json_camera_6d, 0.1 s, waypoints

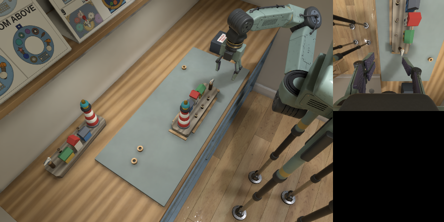R 262 -174 1051, 1 57 82, -83 -46 33, 70. Base. Camera 977, -1 -57 -82
{"arm": {"position": [0.262, -0.174, 1.051], "rotation": [-0.560, 0.681, -0.471, -0.828, -0.456, 0.325], "gripper": 0.070}, "base": [0.000, 0.000, 0.000]}

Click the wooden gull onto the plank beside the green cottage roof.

{"done": true}
